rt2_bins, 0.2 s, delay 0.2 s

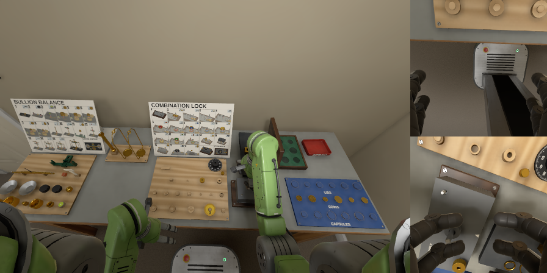R 418 -172 113, 0 1 -100, 94 35 0, 33, tips 19 -24 130, 18 25 130, -18 25 131, -18 -25 130. L 188 187 120, 0 0 -100, 0 -100 0, 126, tips 18 74 147, 18 -74 147, -18 -74 147, -18 74 147. Base. Camera 105 2 809, 61 1 -79, 2 -100 0

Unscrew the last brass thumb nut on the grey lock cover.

0 125 100 127 130 128 50 188 128 128 128 128 128 128 128 128 128 128 128 128 128 128 128 128 128 128 0 128 128 128 128 128 128 128 128 128 128 128 128 128 128 128
